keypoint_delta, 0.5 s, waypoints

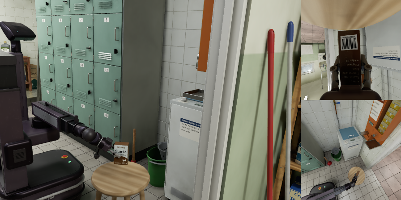R -137 630 1197, 87 50 -6, 8 -2 100, 37. Camera 1238, 1 26 97, 100 -5 0

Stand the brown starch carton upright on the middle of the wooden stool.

R500555500501500505500501494
